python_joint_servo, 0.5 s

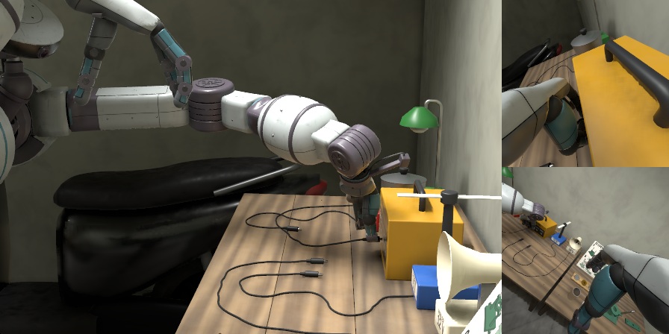R joints 47 93 40 117 -82 101 -151, 494 -486 428, 0 0 -100, 100 0 0, 119, tips 21 -14 152, 30 130 154, 6 130 155. L joints 129 7 -101 59 71 -102 142, 941 11 39, 17 -10 -98, -2 -99 10, 1, tips 22 -42 133, 28 -70 136, 9 -56 78. Torso joints 286. Base. Camera 659 -1546 558, 1 98 -22, 100 -1 0
right.servo_j([0.814, 1.617, 0.694, 2.043, -1.425, 1.760, -2.630])
right.gripper.move(0.119)
right.move_thumb(0.021, -0.014, 0.152)
right.move_index(0.030, 0.130, 0.154)
right.move_middle(0.006, 0.130, 0.155)
left.servo_j([2.255, 0.125, -1.756, 1.027, 1.245, -1.777, 2.481])
left.gripper.move(0.001)
left.move_thumb(0.022, -0.042, 0.133)
left.move_index(0.028, -0.070, 0.136)
left.move_middle(0.009, -0.056, 0.078)
torso.move(0.286)
base.move(0.000, 0.000, 0.000)

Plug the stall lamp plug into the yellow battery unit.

left.gripper.move(0.008)
left.move_thumb(0.023, -0.037, 0.133)
left.move_index(0.027, -0.078, 0.135)
left.move_middle(0.009, -0.054, 0.089)
